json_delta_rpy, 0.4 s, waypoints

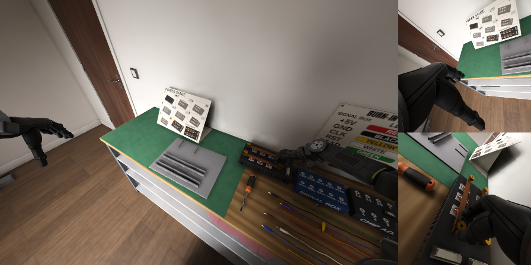R 498 -487 81, -1 -2 -100, 76 65 -2, 14, tips 12 25 104, 20 52 105, 5 51 105, -8 34 51, -17 33 46. L 424 331 404, 0 0 -100, -100 0 0, 81, tips 13 10 103, 18 -89 104, 3 -90 105, -11 -90 102, -24 -88 86. Base. Camera 137 -12 663, 75 -10 -65, -13 -99 0

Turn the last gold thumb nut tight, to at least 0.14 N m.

{"right": {"position": {"x": -0.6, "y": 2.1, "z": 0.0}, "rotation": {"roll": 0.9, "pitch": -0.5, "yaw": -41.3}, "grip": 0.00, "thumb": {"thumb_x": 2.0, "thumb_y": 12.0, "thumb_z": -4.0}, "index": {"index_x": -0.9, "index_y": -6.5, "index_z": -1.8}, "middle": {"middle_x": 0.0, "middle_y": -5.0, "middle_z": -2.0}, "ring": {"ring_x": -0.1, "ring_y": 0.9, "ring_z": -3.2}, "little": {"little_x": 0.0, "little_y": 0.3, "little_z": -2.6}}, "left": {"position": {"x": 0.6, "y": 0.0, "z": -0.1}}}
